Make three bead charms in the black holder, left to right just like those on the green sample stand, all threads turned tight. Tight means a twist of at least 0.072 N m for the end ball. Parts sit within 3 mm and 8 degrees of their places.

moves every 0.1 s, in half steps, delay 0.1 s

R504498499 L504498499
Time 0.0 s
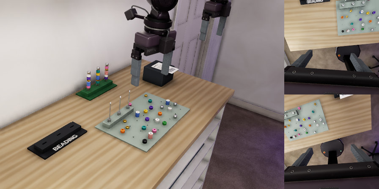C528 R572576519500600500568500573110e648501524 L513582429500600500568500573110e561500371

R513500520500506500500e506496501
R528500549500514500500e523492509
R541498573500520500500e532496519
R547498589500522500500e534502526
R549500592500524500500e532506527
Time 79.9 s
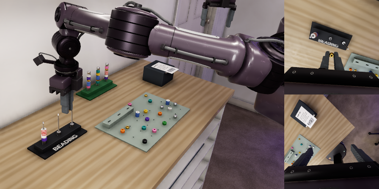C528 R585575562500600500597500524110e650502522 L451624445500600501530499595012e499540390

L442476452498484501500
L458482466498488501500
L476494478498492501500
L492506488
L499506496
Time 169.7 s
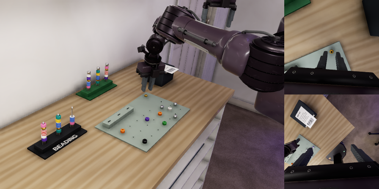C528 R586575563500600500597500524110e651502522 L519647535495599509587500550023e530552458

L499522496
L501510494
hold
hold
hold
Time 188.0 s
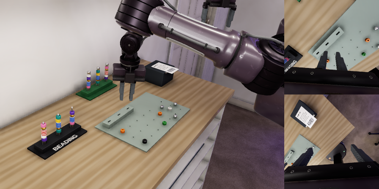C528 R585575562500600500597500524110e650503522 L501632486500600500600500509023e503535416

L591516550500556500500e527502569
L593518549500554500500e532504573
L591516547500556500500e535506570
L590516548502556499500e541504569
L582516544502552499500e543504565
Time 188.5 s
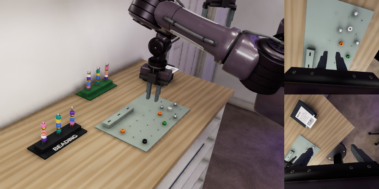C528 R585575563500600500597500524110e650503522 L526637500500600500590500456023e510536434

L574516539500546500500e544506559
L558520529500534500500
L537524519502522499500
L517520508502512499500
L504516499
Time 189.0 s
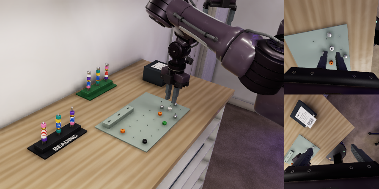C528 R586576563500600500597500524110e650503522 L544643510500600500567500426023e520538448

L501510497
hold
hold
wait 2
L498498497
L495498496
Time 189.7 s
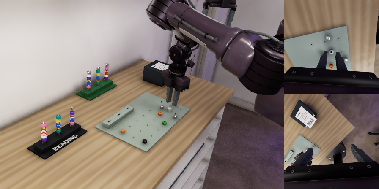C528 R586575563500600500597500524110e650503522 L544645510500600500565500424023e521539449

hold
hold
hold
L501518497
L501538497
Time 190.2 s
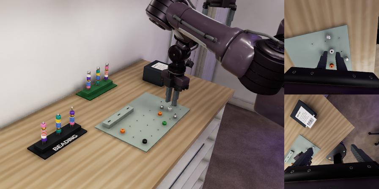C528 R586575563500600500597500524110e650503522 L544645510500600500566500424023e521539448

L499536496
L501522497
L501510497
hold
hold
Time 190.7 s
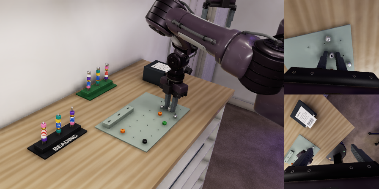C528 R585576563500600500597500524110e650503522 L544653510500600500566500424023e521544450

hold
L501498497500500500477
hold
hold
hold
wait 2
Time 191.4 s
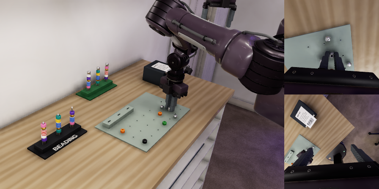C528 R586575563500600500597500524110e650503522 L544653510500600500565500424014e521544450

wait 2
L498466497500498500500
L487434492500492500500e491462482
L459434474500474500500e475460462
L430450456500456500500
L411462446500446500500
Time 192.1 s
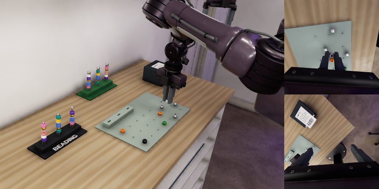C528 R586576563500600500597500524110e650503522 L538641507500600500575500434014e518537445

L406472445500442500500
L406476445500440500500
L407476444500440500500e471496438
L409474446500442500500e477492441
L409474446498442501500
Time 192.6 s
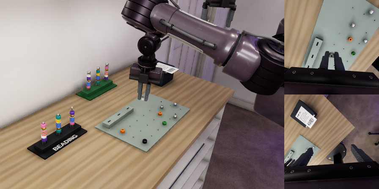C528 R585575562500600500597500524110e650503522 L511633492500600501599500485014e506535425

L409476446498442501500
L406476445500440500500
L407474444500440500500
L409474446498442501500e496496469
L410476447498442501500
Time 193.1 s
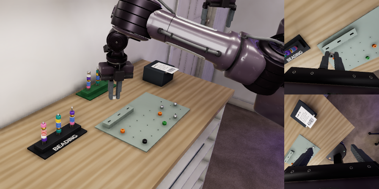C528 R585575562500600500597500524110e650503522 L485627477500600500591500541014e501536408

L410474447500442500500
L412476448501444502500
L419478451499446503500
L432482459498456501500
L448486469500466500500
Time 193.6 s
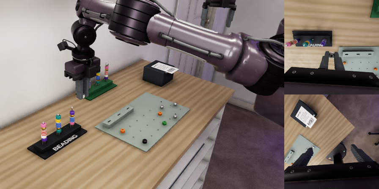C528 R585575562500600500597500524110e650503522 L460621463500600500557500582014e500537402

L472496483498480501500
L492506491498490501500
L499506496
hold
hold
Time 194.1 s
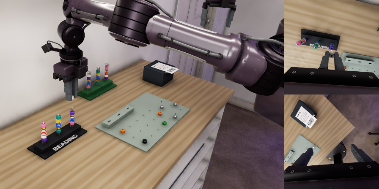C528 R585575562500600500597500524110e650503522 L454621460500600500545500589014e500538403

hold
L504498499
hold
L508498502
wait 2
L506514498e501502509
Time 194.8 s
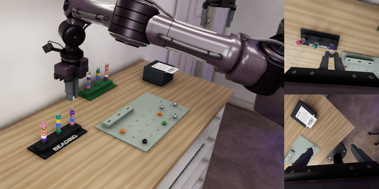C528 R585575562500600500597500524110e650503522 L454621460500600500545500589014e500538403

L506530498
L504530499
L502524499
L503524498
L503524498
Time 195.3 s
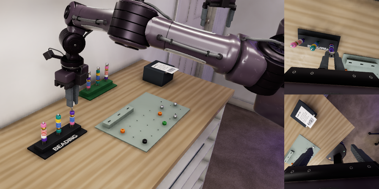C528 R585575562500600500597500524110e650503522 L454628460500600500545500589014e499540403

L504518499
L504512499
hold
L503500498
hold
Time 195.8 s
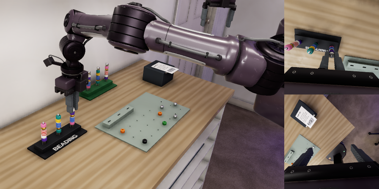C528 R585575562500600500597500524110e650503522 L455633460500600500545500589014e499542404

hold
L504498499500500500510
L504498499500500500508
hold
hold
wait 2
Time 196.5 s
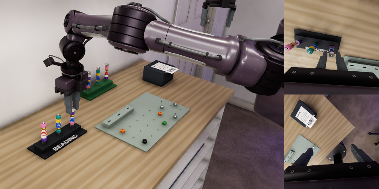C528 R585575562500600500597500524110e650503522 L455633460500600500545500589022e499542404

hold
hold
L506466501
L514438507500502500500
L544448526501510502500
L575476544500518500500e505482511
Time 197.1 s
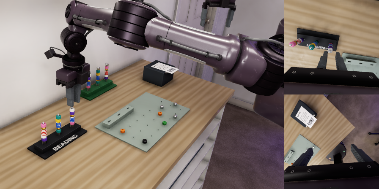C528 R585575562500600500597500524110e650503522 L457625462500600500547500588022e499540403

L589500551500520500500e504488524
L590514556500520500500
L590520556500520500500
L591520557500520500500
L591520554500520500500
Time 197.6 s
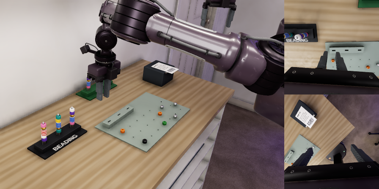C528 R585575562500600500597500524110e650503522 L480627477499600500563500578022e500538406

L591520554500522500500e510504555
L590520556502522499500e515502562
L590520553500520500500
L591520554500520500500
L590520556502522499500
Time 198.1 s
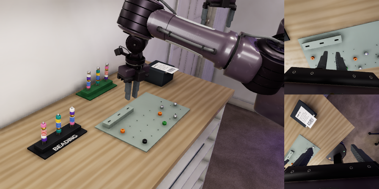C528 R585575562500600500597500524110e650503522 L505633492499600500577501563022e503539420

L587520555502520499500
L588520552500520500500e538512575
L585518552500520500500e542506571
L576518546500518500500
L558522533502514499500
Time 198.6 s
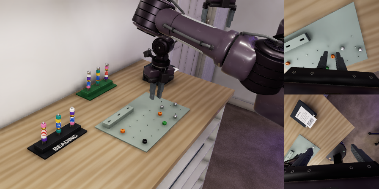C528 R585576563500600500597500524110e650503522 L529639507499600500588501547022e512542438

L539524522502508499500
L518522509500504500500
L506518501
L501510497
hold
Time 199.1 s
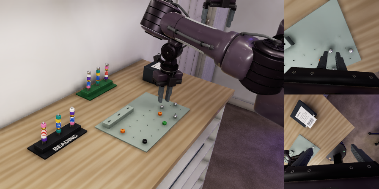C528 R585575563500600500597500524110e650503522 L536645512500600499591501542022e517546446

hold
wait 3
L497498495
hold
L498500497
hold
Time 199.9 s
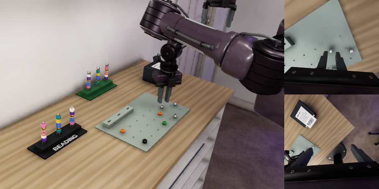C528 R586575563500600500597500524110e650503522 L536645512500600500591500542022e517546446

hold
L501518497
L501536497
L501534497
L498522497
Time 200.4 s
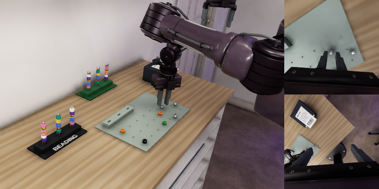C528 R586575563500600500597500524110e650503522 L536649512500600500591500542022e517549447

L501510497
L501502497
L501498497
hold
L501498497502500499478
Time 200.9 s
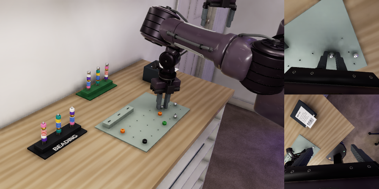C528 R586575563500600500597500524110e650503522 L536652512500600500591500542022e518551447

hold
hold
hold
hold
hold
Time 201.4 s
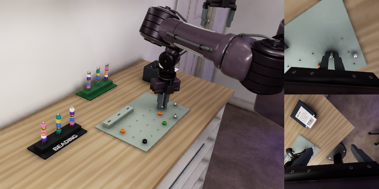C528 R585575563500600500597500524110e650503522 L536652512500600500591500542014e517551447

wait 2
L497466495e503480501
L491436489500496500500e491462487
L466436470500484500500e477462465
L437452446500472500500e463474445
L422466434500466500500
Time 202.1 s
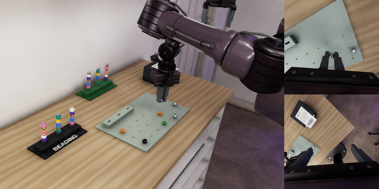C528 R586576563500600500597500524110e650503522 L532643509500600500588500547014e514544442

L416474431500466500500
L417480430499466498500
L419480432498464501500
L420480433498464501500e478494435
L419480432500464500500e483494439
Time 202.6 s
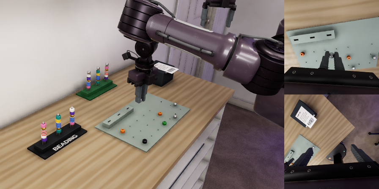C528 R585575562500600500597500524110e650503522 L509635491500600500568500573014e503542421

L419480432500464500500e487496441
L419480432500464500500e491500446
L419478432500464500500e494500451
L420478433498464501500e496502455
L420480433498464501500e499500462
